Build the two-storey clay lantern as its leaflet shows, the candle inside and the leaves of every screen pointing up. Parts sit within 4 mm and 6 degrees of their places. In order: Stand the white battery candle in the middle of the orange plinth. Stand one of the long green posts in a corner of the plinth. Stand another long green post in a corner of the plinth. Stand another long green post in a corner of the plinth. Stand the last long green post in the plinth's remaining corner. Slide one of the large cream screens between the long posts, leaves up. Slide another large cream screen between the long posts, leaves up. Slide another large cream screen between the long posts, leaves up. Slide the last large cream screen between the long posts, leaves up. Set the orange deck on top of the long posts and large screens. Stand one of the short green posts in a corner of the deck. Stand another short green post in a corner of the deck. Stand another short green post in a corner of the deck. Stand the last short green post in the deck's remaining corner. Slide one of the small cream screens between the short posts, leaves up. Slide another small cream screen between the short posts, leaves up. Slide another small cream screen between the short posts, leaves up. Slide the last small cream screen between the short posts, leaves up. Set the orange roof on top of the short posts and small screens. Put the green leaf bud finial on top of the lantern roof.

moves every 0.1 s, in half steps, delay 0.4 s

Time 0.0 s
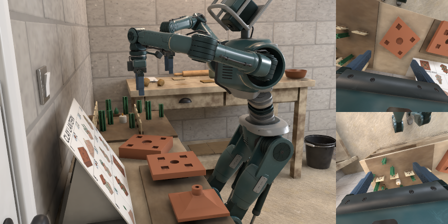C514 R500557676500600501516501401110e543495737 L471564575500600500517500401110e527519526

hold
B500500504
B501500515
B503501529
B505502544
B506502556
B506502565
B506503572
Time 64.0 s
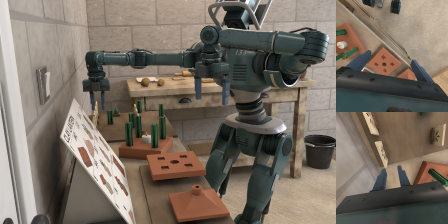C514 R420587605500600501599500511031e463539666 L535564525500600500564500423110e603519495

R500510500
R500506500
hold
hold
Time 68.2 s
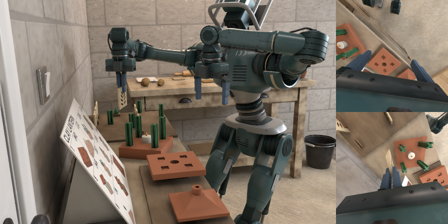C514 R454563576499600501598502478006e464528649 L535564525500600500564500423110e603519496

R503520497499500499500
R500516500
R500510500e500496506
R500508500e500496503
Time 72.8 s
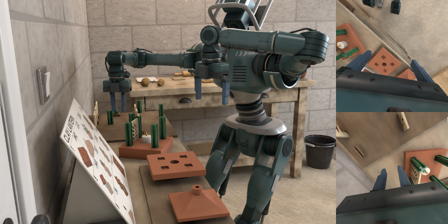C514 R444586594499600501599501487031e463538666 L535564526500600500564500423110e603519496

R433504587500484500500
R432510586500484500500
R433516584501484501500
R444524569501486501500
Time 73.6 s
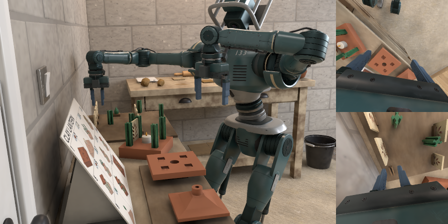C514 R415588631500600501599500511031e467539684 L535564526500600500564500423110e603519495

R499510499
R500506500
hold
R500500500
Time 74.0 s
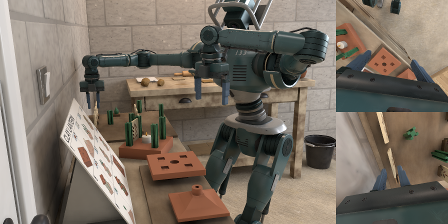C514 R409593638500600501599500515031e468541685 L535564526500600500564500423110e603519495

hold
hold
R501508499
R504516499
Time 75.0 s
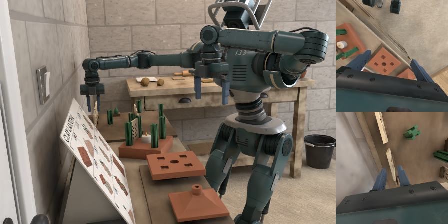C514 R410598638499600501599500515031e468543685 L535564526500600500564500423110e603519495

hold
hold
hold
R500500500500500500476
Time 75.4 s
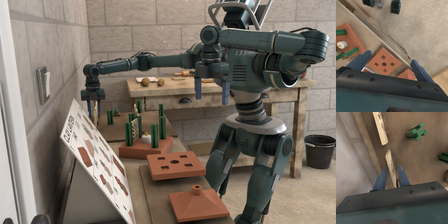C514 R410604638499600501599500516031e468544685 L535564526500600500564500423110e603519495

hold
hold
hold
hold
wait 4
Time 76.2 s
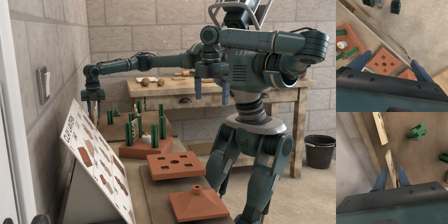C514 R410604638499600501599500516029e468544685 L535564526500600500564500423110e603519495

R500500500500500500497
hold
hold
R500492500500500500505
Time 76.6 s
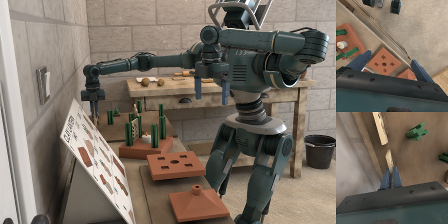C514 R410604638499600501599500516006e468544685 L535564526500600500564500423110e603519495

R500476500e499484501
R501452499500496500500
R506426495500486500500
R516410485500476500500
R530406473501472501500
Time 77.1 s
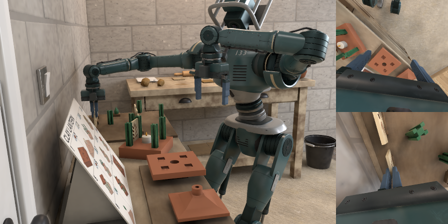C514 R410603638500600501599500516005e468544685 L535564526500600500564500423110e603519495

R547412460501468501500
R559424449501466499500
R567438443500466497500
R573450437501468499500
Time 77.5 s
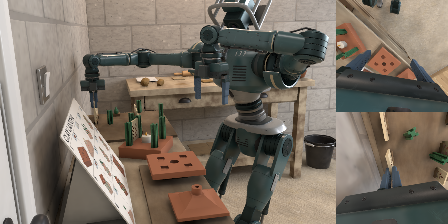C514 R411590637499600500597501525006e468540686 L534564526500600500564500423110e603519496

R578460435500468500500e495480483
R580468433500468500500
R580474431499466499500
R582480429500466497500
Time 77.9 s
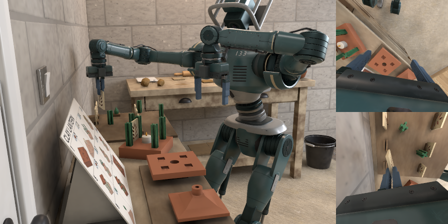C514 R423573627499600501588500547006e468536684 L535564526500600500564500423110e603519496

R582484429500468497500
R584488429500468500500
R584492429500468500500e492488446
R582494429499468499500e493486439
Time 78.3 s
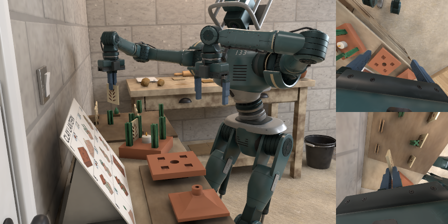C514 R439566613498600501574501567006e466532679 L535564526500600500564500423110e603518495

R582496429499466499500e496484436
R584500429500466500500
R575508437500470500500
R559518449499476499500
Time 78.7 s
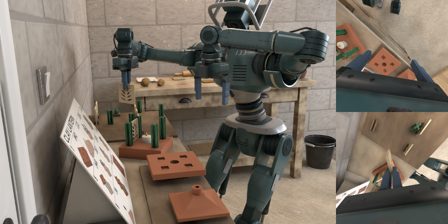C514 R457564598498600501556500583006e464530668 L535564526500600500564500423110e603519495

R539524465499484499500
R521524481500492500500
R509520492
R501518499
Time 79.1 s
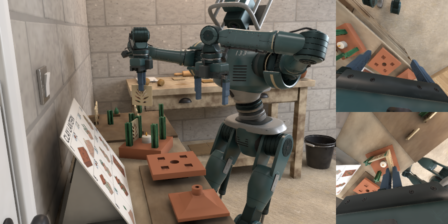C514 R473564583498600501535500594006e464528654 L535564525500600500564500423110e603519496

R500516500
R499510501
R500506500
R500502500
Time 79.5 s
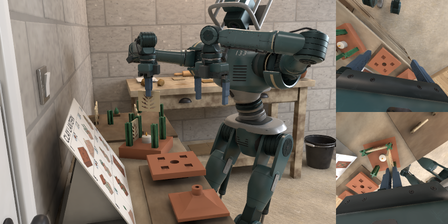C514 R479568578499600501528500596006e464530649 L535564525500600500564500423110e603519496

hold
hold
R501504501
R501510501500500497500
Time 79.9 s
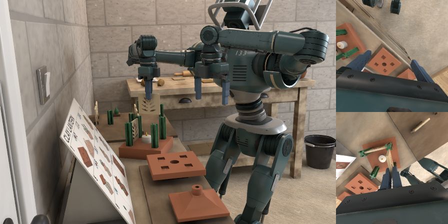C514 R479571578499600500528500596006e463531649 L535564526500600500564500423110e603519496

R501514501
R500514500
R500516500500498500500
R500520500
R500532500
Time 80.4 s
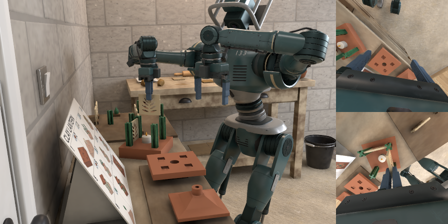C514 R479572578499600501528500596006e463532650 L535564526500600500564500423110e603519495

R500544500
R500552500e498516507
R500556500
R500554500
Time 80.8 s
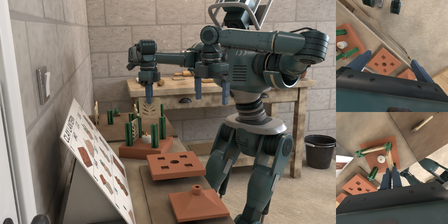C514 R479576578500600501527499596006e463534650 L535564525500600500564500423110e603519495

R501552501
R500542500
R500530500
R500516500
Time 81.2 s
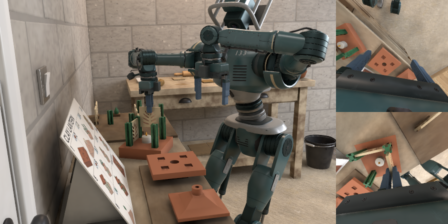C514 R479586578500600501527499596006e463538651 L535564526500600500564500423110e603519495

R500508500
hold
R500500500
hold
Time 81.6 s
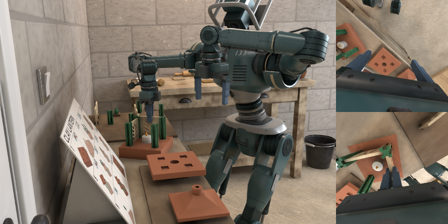C514 R479595578500600501527499596006e463542651 L535564526500600500564500423110e603519495

hold
R500502500500500500525
hold
hold
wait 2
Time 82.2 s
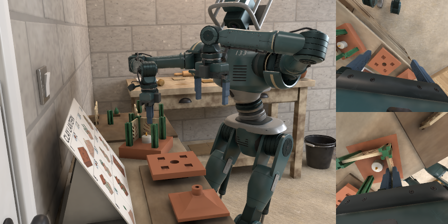C514 R479596578500600501527499596006e463543651 L535564526500600500564500423110e603519495

hold
R500490500
R500474500
R496462504
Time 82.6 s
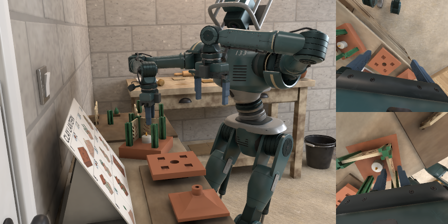C514 R479597578500600501527499596031e463543651 L535564526500600500564500423110e603519495

R488460514
R471464534500504500500
R450474558500512500500
R437486576500520500500e504490582
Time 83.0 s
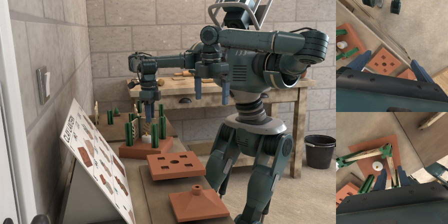C514 R479593578500600501527500596031e463542651 L535564525500600500564500423110e603519495

R428494584500528500500
R426498585500532500500
R426498585500534500500
R426500585501534501500
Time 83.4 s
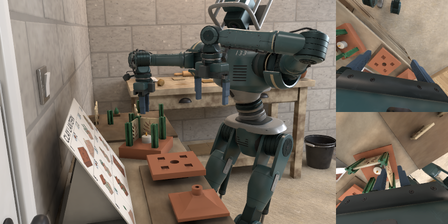C514 R471587587500600501533500595031e463539659 L535564525500600500564500423110e603519496

R426500585501534501500
R425500587501534501500e525496564
R425500587500536500500
R426500585500534500500
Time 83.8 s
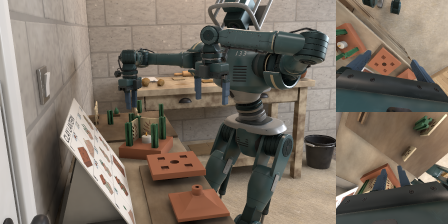C514 R456586605500600500553500585031e465539677 L534564526500600500564500423110e603519496

R426500585500534500500
R426498585501534501500
R426498585501534501500
R426500585501534501500
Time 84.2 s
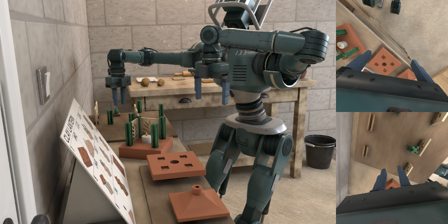C514 R441586624500600500573500568031e470539690 L535564526500600500564500423110e603519495

R426504585501534501500
R428508584501534501500
R426514585501534501500
R437522573500530503500e496498493 Le500500500
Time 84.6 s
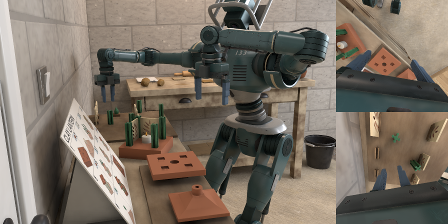C514 R425586642500600500588500548031e474540697 L535564526500600500564500423110e603519495

R453530553500524503500e496498493
R471530531501516501500
R487524512500508500500
R496516504
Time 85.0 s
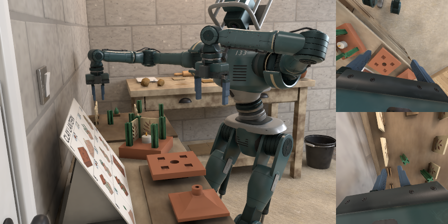C514 R410588660500600501597500525031e474540698 L535564526500600500564500423110e603519495

R500510500
R500506500
hold
R500502500
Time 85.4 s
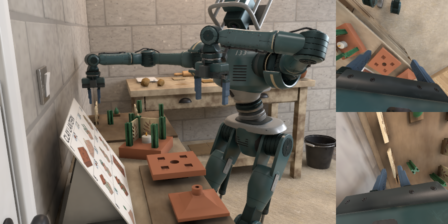C514 R405593666500600501599500515031e474540697 L535564525500600500564500423110e603519496

hold
hold
R500506500
R500516500500498500500
R500528500
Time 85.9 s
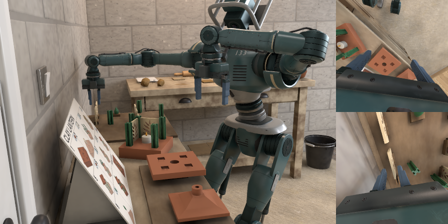C514 R405595666499600501599501515031e474541697 L535564525500600500564500423110e603519495

R500534500
R499532499
R500526500
R500516500
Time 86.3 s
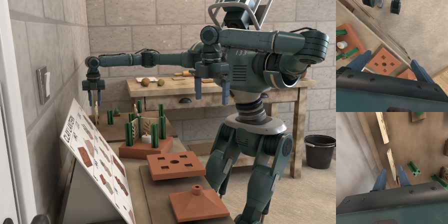C514 R405597666499600501599501516031e474541697 L535564526500600500564500423110e603519495

R500508500
hold
hold
hold
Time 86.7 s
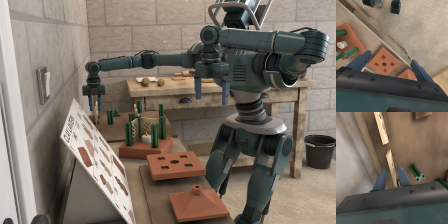C514 R405603666499600501599500516031e474543696 L535564525500600500564500423110e603519495

R500500500500500500476
hold
hold
hold
hold
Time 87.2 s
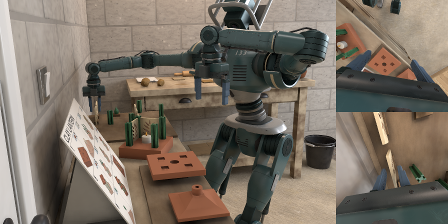C514 R405604666499600501599501516031e473543696 L535564526500600500564500423110e603519495

R500500500500500500497
hold
hold
R500492500500500500505
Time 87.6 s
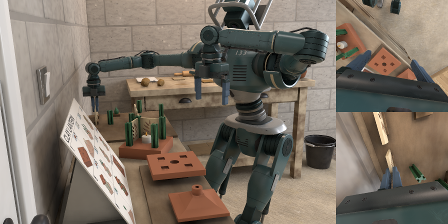C514 R405604666499600501599500516006e473543696 L535564526500600500564500423110e603519495

R500476500
R502450496500502500500
R508424490501504501500
R518412478501506501500
R532408461500508500500
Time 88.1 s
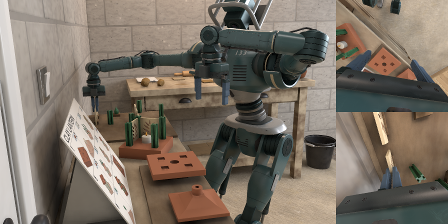C514 R405603666500600501599500516005e473543696 L535564526500600500564500423110e603519495

R545418446499510499500
R554430435499510499500
R560444427499510499500e495486491
R562454420500510500500e492484485
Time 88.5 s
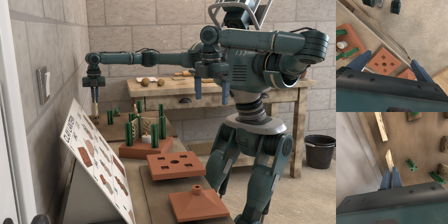C514 R407589663499600501599501514006e474540697 L534564526500600500564500423110e603519495

R567462416500510500500e488484478
R568470417500510497500
R570476416500510497500
R570480413499510499500
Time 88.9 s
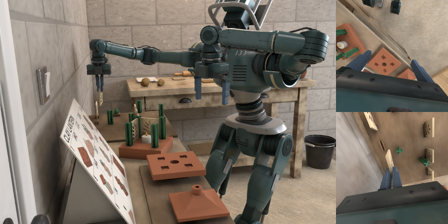C514 R417574650499600501600501506006e474537697 L535564526500600500564500423110e603518495

R570484413499508499500
R570486413499508499500
R570490413499510499500
R570492413499510499500e482482441
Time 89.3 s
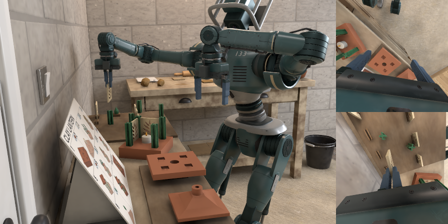C514 R431567633499600501600501499006e471535692 L534564526500600500564500423110e603519496

R571492412499510499500
R570494416500510500500
R570498416500510500500
R570498413499510499500
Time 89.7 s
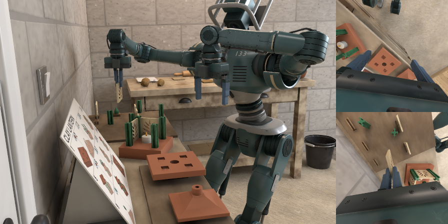C514 R446564615499600501600501492006e467533682 L534564526500600500564500423110e603519496

R570498413499510499500
R570500413499510499500e502484415
R570502413500510500500e507482413
R568504414500508500500e512488411
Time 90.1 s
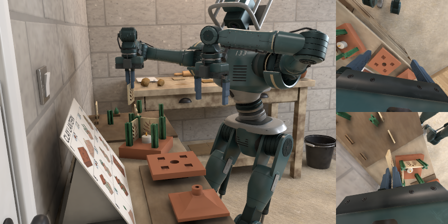C514 R460563596498600501599502485006e464530667 L535564526500600500564500423110e603519496

R564510421500508500500e516494416
R553518433499508499500e516500429
R538522452e512504454
R524520473
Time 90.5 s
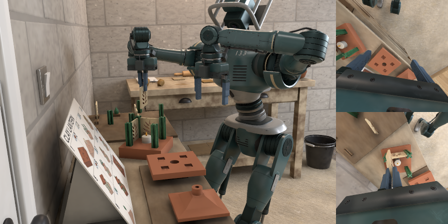C514 R475563578499600501597501477006e464527649 L535564526500600500564500423110e603519496

R511520488
R503518497500502500500
R500514500
R500510500
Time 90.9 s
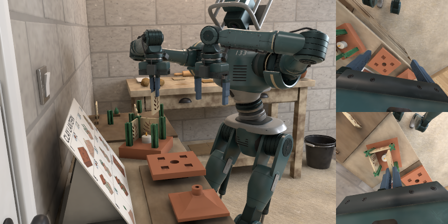C514 R486566564499600501596501472006e467526634 L535564525500600500564500423110e603519496

hold
R500502500
hold
hold
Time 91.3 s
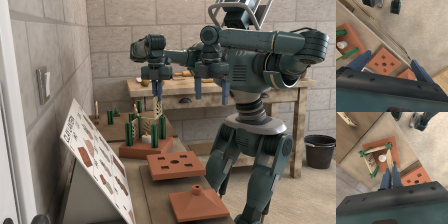C514 R488570562499600501596501471006e468528633 L534564526500600500564500423110e603519496

R500506500
R499510501
R499514501
R500514500
R500518500
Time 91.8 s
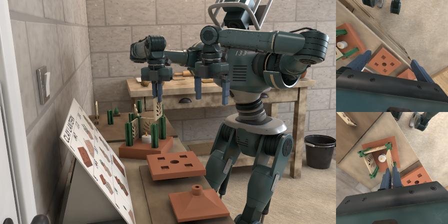C514 R488571562499600501596501471006e467529633 L535564526500600500564500423110e603519496

R500520500
R500532500
R500544500
R499554501
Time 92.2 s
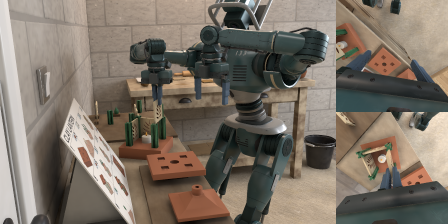C514 R488574562499600501596501472006e467530633 L535564526500600500564500423110e603519496

R500554500
R500554500
R500552500
R499542501
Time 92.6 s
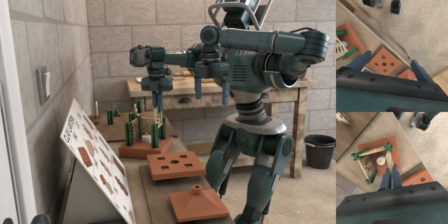C514 R487582562499600501596501472006e467533633 L535564525500600500564500423110e603519496

R500530500
R500516500e498500504
R500510500
R500512500
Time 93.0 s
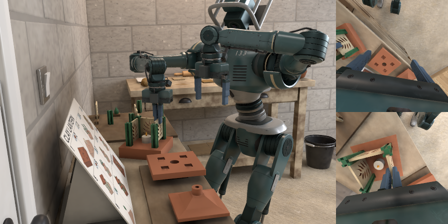C514 R487593562499600501596501472006e466539633 L535564525500600500564500423110e603519496

hold
hold
R500512500500500500525
hold
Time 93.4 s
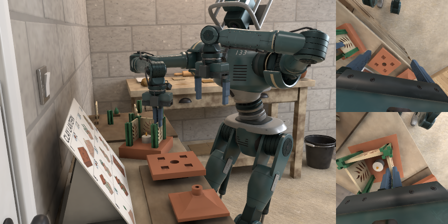C514 R487595562499600501596501472006e466540633 L535564526500600500564500423110e603518495

hold
hold
hold
hold
R500490500
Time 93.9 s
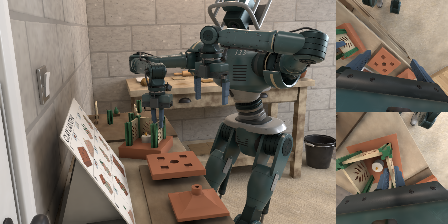C514 R487597562499600501596501472021e466541633 L534564525500600500564500423110e603519495

R500476500
R497464506
R489462515500498500500
R475466536500496500500
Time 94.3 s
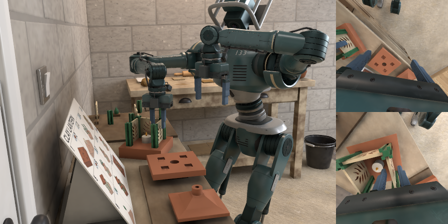C514 R487597562499600501596501472031e466541634 L535564525500600500564500423110e603519495

R459474562500494500500
R446484581500492500500
R440492589500492500500
R439498590500492500500e496496598
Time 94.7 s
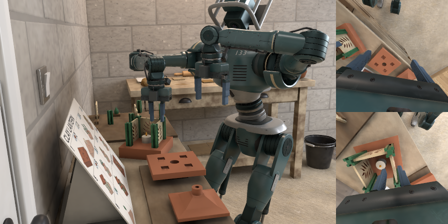C514 R486589564499600500596502472031e466538635 L535564525500600500564500423110e603519495

R439500590500490500500
R439500593501490499500
R440498592503492500500
R439500590501492501500
